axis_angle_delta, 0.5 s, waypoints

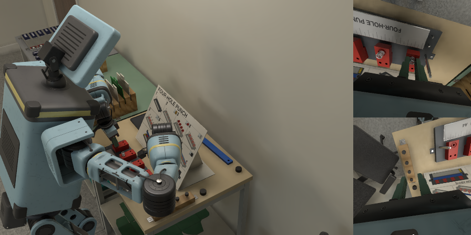R 338 -298 182, 0 0 -100, 1 100 0, 30. L 299 117 69, 20 0 -98, 1 100 0, 15. Base. Camera -168 -1279 1280, 40 69 -60, 85 -53 -4

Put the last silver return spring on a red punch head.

right position: 0.0 0.0 0.0
left position: 0.1 0.0 1.5; rotation: 0.10 0.99 0.11 0.1; gripper: 2.3
base: 0.0 0.0 0.0
